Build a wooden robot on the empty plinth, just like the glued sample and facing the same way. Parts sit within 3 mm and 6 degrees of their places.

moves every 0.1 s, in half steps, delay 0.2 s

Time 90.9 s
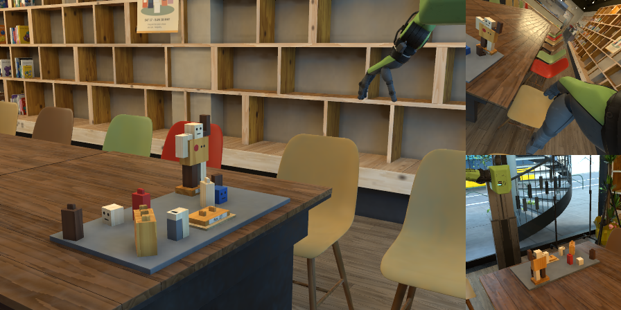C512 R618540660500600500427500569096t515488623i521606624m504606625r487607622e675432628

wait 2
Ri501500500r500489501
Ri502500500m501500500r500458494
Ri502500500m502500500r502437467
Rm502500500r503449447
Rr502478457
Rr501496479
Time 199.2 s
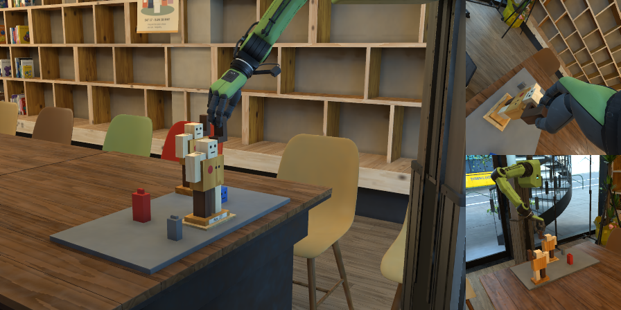C512 R492549583474595516446500416015t515529624i524559625m506560625r490543556e557443599

hold
R500500500
hold
R499502499503502503500
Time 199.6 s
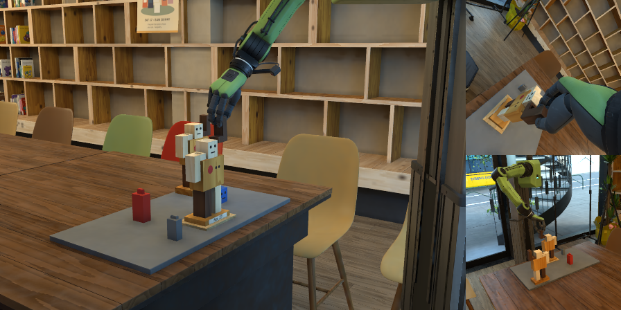C512 R492549582474595516447500415015t515529624i524559625m506560625r490543556e556443599

R499502496503502506500
R499502496504502507500
R499502496503502506500
R500502497
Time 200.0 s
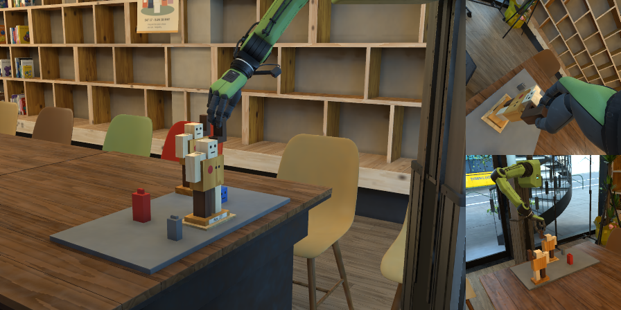C512 R492549582472594518446500416015t515529624i524559625m506560625r490543556e558444599

R500502500501500501500
hold
R499500499
hold
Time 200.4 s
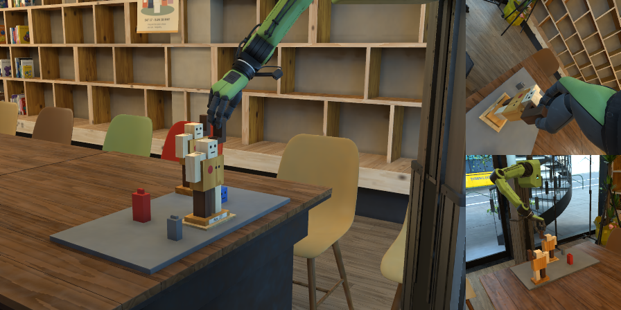C512 R492549582470593519446500416015t515529624i524559625m506560625r490543556e560445599

R499510499e497510500
R500526500e499526501
R500536500e500536500
R500536500e500536500
R499526499e497526500
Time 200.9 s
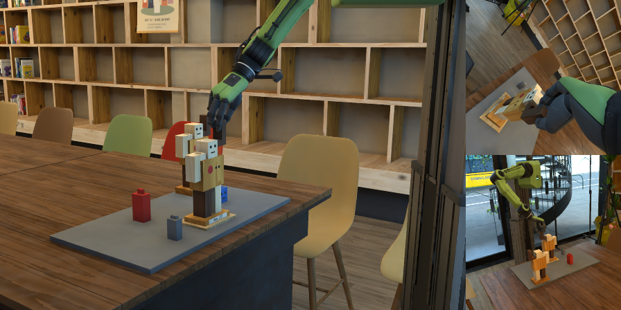C512 R492553581470593519446500416015t515529624i524559625m506560625r490543556e560450599

hold
hold
hold
hold
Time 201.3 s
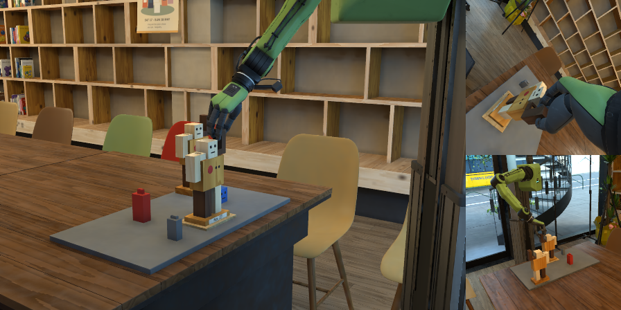C512 R491557581470593519446500416015t515529624i524559625m506559625r490543556e560454599

Rt502512497i499494498m500495498
Rt501505499i500497499m500498499
R500500500t500499500i500501500m500501500
Rt500498500i500502500m500502500
Rt500497500i500503500m500503500
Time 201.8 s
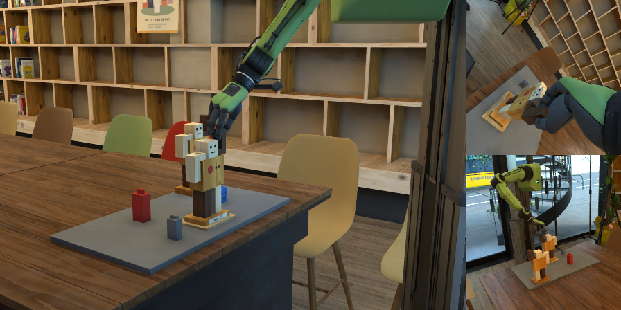C512 R492557581470593519446500416016t515528624i524559625m506560625r490543556e560454599

Rt500497500i500504500m500504500
Rt500495500i500508500m500508500r500499504
Rt500499500r500498506
Rr500497507
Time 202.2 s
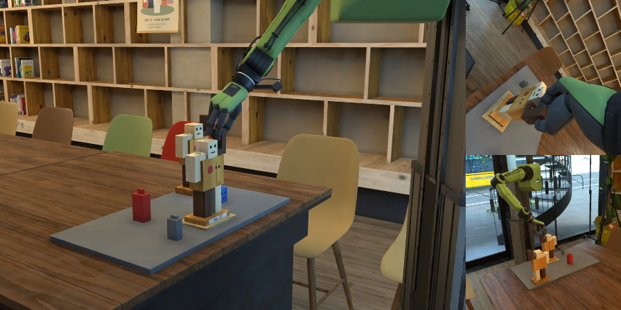C512 R492557581470593519446500416026t514524624i524565625m506565625r490542557e560454599

Rr500499505
Rr500500504
R504500499496498498500
R509500498493494498500r500500502
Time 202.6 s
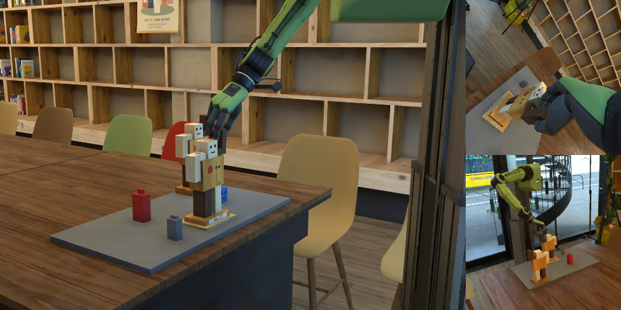C512 R492557581470593519446500416030t515524624i524569625m506569625r490540564e560454599

R513498496490490498500
R516498497487488498500
R519498494487488498500
R519498491487488498500
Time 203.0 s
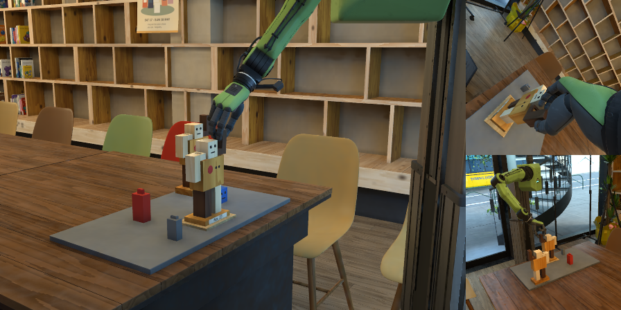C512 R494557581470595512451495413030t515524624i524569625m506569625r490540566e560453599

R519494485487488498500
R518492476487488498500
R518490454485486498500
R518486430482484498500
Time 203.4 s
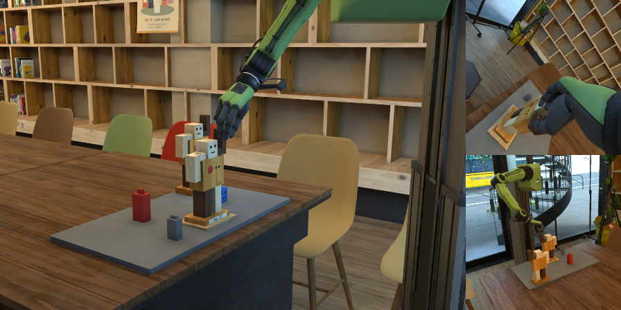C512 R498556577471596498460486410030t515524624i524569625m506569625r490540566e560453599

R519484416483484496500
R522484413488486495500
R521486422490488495500
R519486434492490494500
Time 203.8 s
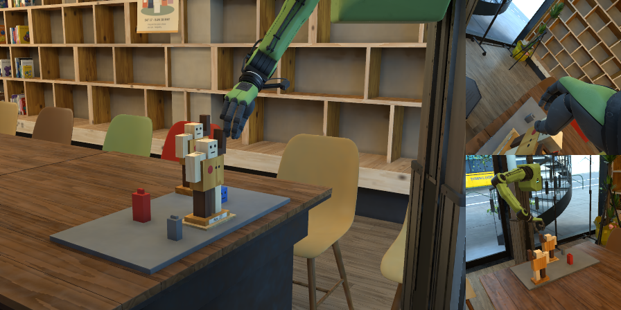C512 R503553559475595484470476408030t515524624i524569625m506569625r490540566e558452599

R513490461
R505496488499498499500
R501498499
hold
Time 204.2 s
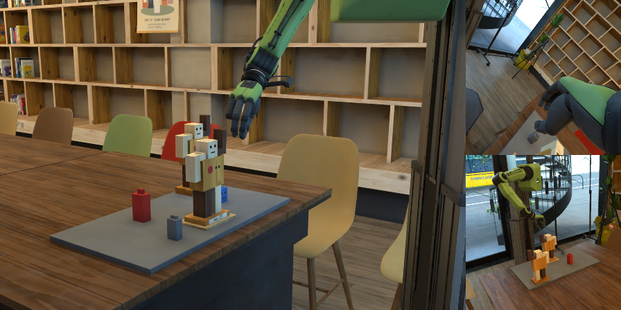C512 R506551550478595480473474407030t515524624i524569625m506569625r490540566e556451599

hold
hold
hold
hold
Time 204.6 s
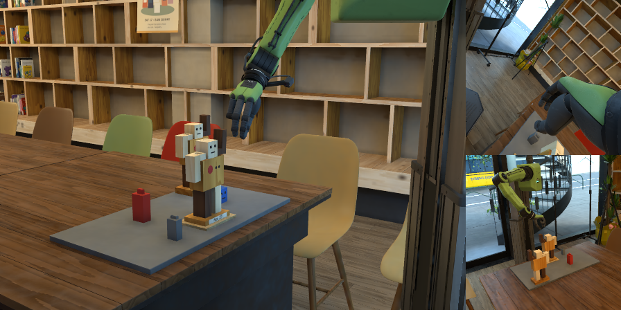C512 R506551550478595479474474407030t515524624i524569625m506569625r490540566e556451599

hold
hold
hold
hold
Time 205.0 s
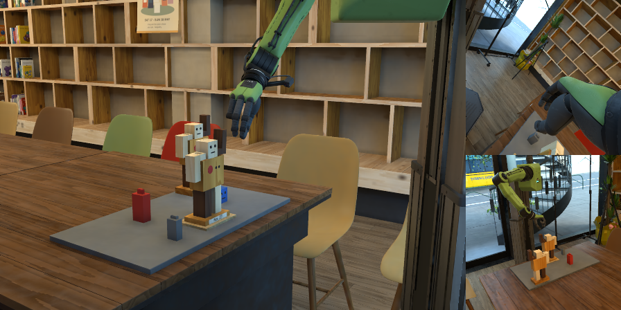C512 R506551550478595479474474407030t515524624i524569625m506569625r490540566e556451599

done
